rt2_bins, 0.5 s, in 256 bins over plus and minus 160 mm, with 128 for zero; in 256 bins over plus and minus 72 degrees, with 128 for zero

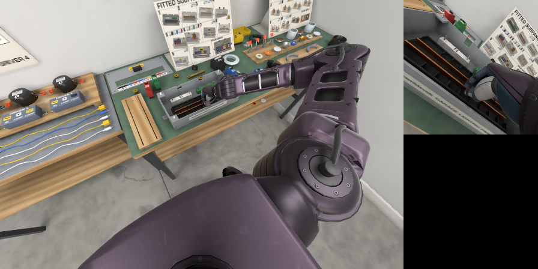R 477 -272 879, 9 4 -100, 100 0 9, 0, tips 13 36 104, 20 45 105, 5 45 105, -8 36 47, -19 35 43. Base. Camera 107 -35 1377, 41 -23 -88, -50 -87 0

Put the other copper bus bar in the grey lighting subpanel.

0 128 128 128 128 128 128 224 124 93 145 132 152 137 129 151 137 128 129 129 128 127 129 128 128 128
